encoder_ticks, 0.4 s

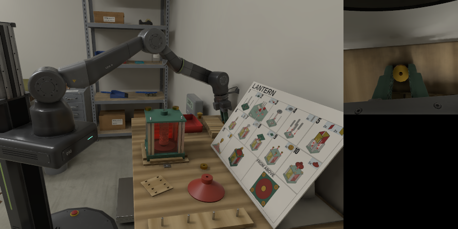R joints -40 75 35 -5 55 17, 710 442 15, 23 11 -97, 42 -91 0, 22. Torso joints 479. Base. Camera 688 -660 406, -22 92 -32, 97 24 3
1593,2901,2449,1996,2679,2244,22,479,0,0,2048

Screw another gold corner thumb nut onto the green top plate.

1586,2870,2454,1996,2705,2249,13,479,0,0,2048
